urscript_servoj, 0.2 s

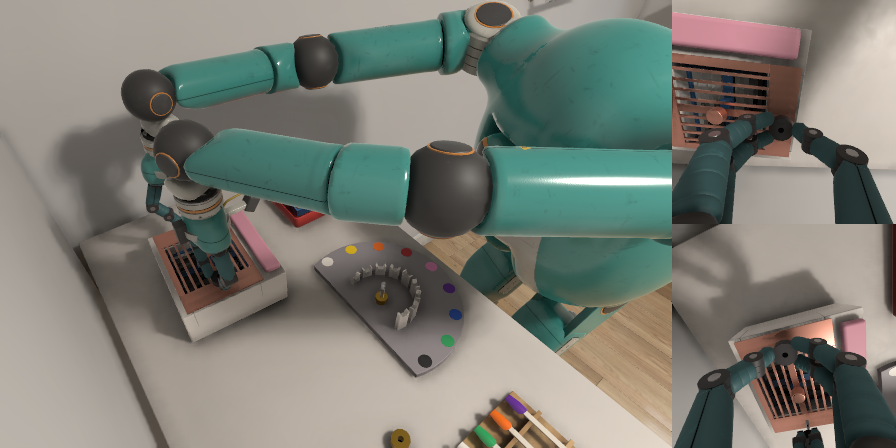R joints 97 37 -53 47 73 -97 -154, 661 -188 112, 0 0 -100, -100 -4 0, 17, tips 0 -18 145, 12 15 146, -12 18 146. L joints 116 15 -91 35 -73 83 150, 620 -29 115, 0 -1 -100, -30 95 -1, 18, tips 0 16 145, 12 -19 146, -12 -18 146. Torso joints 428. Base. Camera 589 418 629, -24 -68 -69, -95 32 2
servoj([1.6944, 0.6393, -0.9262, 0.8138, 1.2658, -1.6898, -2.6958]) # right
rq_move(220) # right
set_thumb([0.000, -0.018, 0.145]) # right
set_index([0.012, 0.015, 0.146]) # right
set_middle([-0.012, 0.018, 0.146]) # right
servoj([2.0277, 0.2679, -1.5882, 0.6135, -1.2742, 1.4522, 2.6256]) # left
rq_move(219) # left
set_thumb([0.000, 0.016, 0.145]) # left
set_index([0.012, -0.019, 0.146]) # left
set_middle([-0.012, -0.018, 0.146]) # left
set_torso([0.428])
set_base([0.000, 0.000, 0.0000])

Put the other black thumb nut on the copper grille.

servoj([1.6931, 0.6329, -0.9277, 0.8041, 1.2630, -1.6835, -2.6999]) # right
rq_move(250) # right
set_thumb([0.000, -0.003, 0.139]) # right
set_index([0.012, 0.006, 0.142]) # right
set_middle([-0.012, 0.005, 0.142]) # right
servoj([2.0229, 0.2587, -1.5888, 0.5963, -1.2751, 1.4511, 2.6162]) # left
rq_move(249) # left
set_thumb([0.000, 0.002, 0.139]) # left
set_index([0.012, -0.007, 0.142]) # left
set_middle([-0.012, -0.006, 0.142]) # left
set_base([0.000, 0.000, 0.0001])
